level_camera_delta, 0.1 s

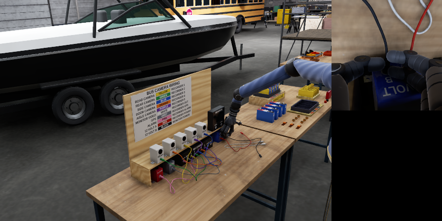R 418 980 1976, -28 96 -9, -66 -26 -71, 3, tips 0 -14 159, 15 9 159, -15 13 161. Base. Camera 1012, -2 35 94, 100 5 0

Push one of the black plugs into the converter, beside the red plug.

R490499508500500500497t500514491i500490494m500486493
